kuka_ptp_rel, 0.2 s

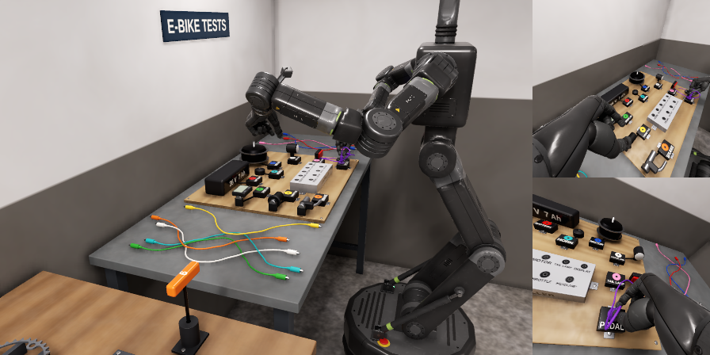R joints 64 53 -107 134 10 -76 121, 339 -149 898, 7 26 -96, 96 -29 -1, 0, tips 15 37 124, 16 54 126, 6 43 68, -9 41 60, -21 40 55. L joints 41 62 -15 76 107 -92 -14, 438 400 1112, -29 -49 -82, -87 50 0, 10, tips 15 -29 125, 15 -64 126, 6 -44 74, -10 -40 66, -21 -39 60. Torso joints 387. Base. Camera 21 1519 1421, 35 -87 -35, -93 -36 -2

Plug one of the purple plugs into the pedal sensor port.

R: SET_thumb({thumb_x 0.0, thumb_y -1.4, thumb_z 1.0})
R: SET_index({index_x -0.1, index_y 1.1, index_z 1.0})
R: SET_middle({middle_x 0.0, middle_y 0.0, middle_z 1.0})
R: SET_ring({ring_x -0.5, ring_y 0.0, ring_z 1.0})
R: SET_little({little_x -0.3, little_y -0.2, little_z 1.3})
L: GRIP(10.3)
